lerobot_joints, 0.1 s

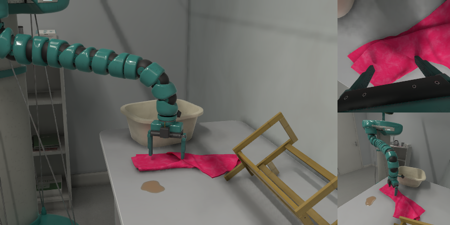R joints -41 28 14 0 3 -28 85, 735 57 38, -1 0 -100, 95 31 -1, 110. Torso joints 642. Camera 1442 -1121 612, -49 82 -29, 86 51 1
{"j1.pos": -41.3, "j2.pos": 28.0, "j3.pos": 13.9, "j4.pos": -0.3, "j5.pos": 2.7, "j6.pos": -27.9, "j7.pos": 85.3, "grip.pos": 100, "t1.pos": 641.5}

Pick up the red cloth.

{"j1.pos": -40.8, "j2.pos": 27.7, "j3.pos": 13.5, "j4.pos": -0.3, "j5.pos": 3.2, "j6.pos": -27.6, "j7.pos": 85.3, "grip.pos": 100, "t1.pos": 641.6}
